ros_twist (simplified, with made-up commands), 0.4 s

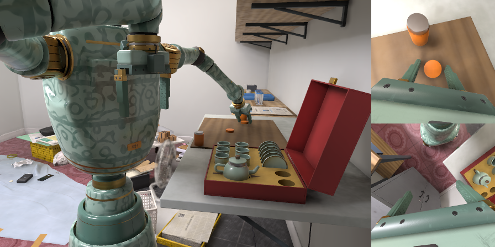R 383 -156 260, 0 0 -100, 0 100 0, 110. L 139 838 25, 2 57 -82, 100 -3 1, 60. Base. Camera 823 -562 362, -61 76 -23, 78 63 1

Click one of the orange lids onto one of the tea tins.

right_twist: {linear: {x: 0.000, y: 0.000, z: 0.000}, angular: {x: 0.00, y: 0.00, z: 0.00}}
right_gripper: {position: 0.110}
left_twist: {linear: {x: -0.001, y: 0.000, z: 0.008}, angular: {x: 0.00, y: 0.00, z: 0.00}}
left_gripper: {position: 0.031}
cmd_vel: {linear: {x: 0.000, y: 0.000}, angular: {z: 0.000}}
